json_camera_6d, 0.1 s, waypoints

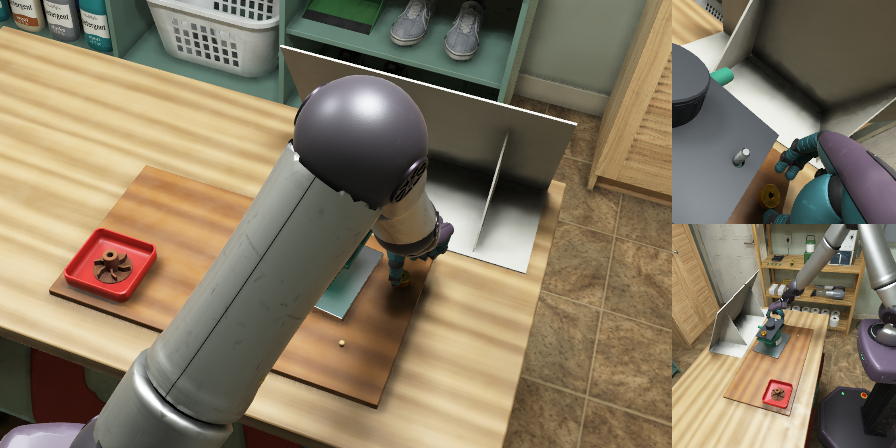R 95 57 1181, -6 68 73, 38 -67 64, 40, tips 15 19 124, 24 74 125, 7 74 125, -10 40 66, -21 39 59. Base. Camera 1836, 6 -68 -73
{"arm": {"position": [0.095, 0.057, 1.181], "rotation": [-0.925, -0.316, 0.213, 0.376, -0.666, 0.645], "gripper": 0.040, "thumb": [0.015, 0.019, 0.124], "index": [0.024, 0.074, 0.125], "middle": [0.007, 0.074, 0.125], "ring": [-0.010, 0.040, 0.066], "little": [-0.021, 0.039, 0.059]}, "base": [0.000, 0.000, 0.000]}

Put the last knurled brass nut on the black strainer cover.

{"arm": {"position": [0.094, 0.063, 1.185], "rotation": [-0.921, -0.322, 0.217, 0.384, -0.664, 0.642], "gripper": 0.038, "thumb": [0.015, 0.021, 0.124], "index": [0.024, 0.072, 0.125], "middle": [0.007, 0.072, 0.125], "ring": [-0.010, 0.040, 0.066], "little": [-0.021, 0.039, 0.059]}, "base": [0.000, 0.000, 0.000]}
